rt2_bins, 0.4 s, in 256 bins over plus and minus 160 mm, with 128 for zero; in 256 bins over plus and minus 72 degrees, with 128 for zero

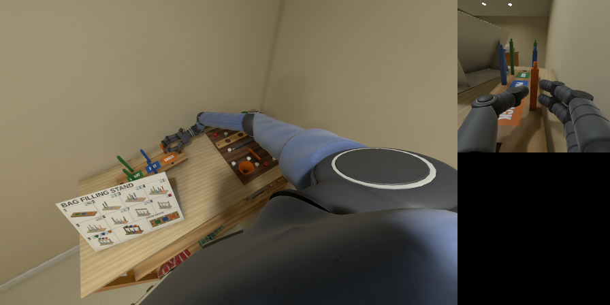R 874 -16 79, -12 99 -9, 99 12 -1, 18, tips 0 -21 176, 15 19 178, -15 19 178. Base. Head -31 53. Camera 122 -45 867, 51 -31 -80, -52 -85 0

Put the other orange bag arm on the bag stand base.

0 116 96 134 126 119 129 224 128 128 129 128 127 128 128 129 128 128 128 128 128 128
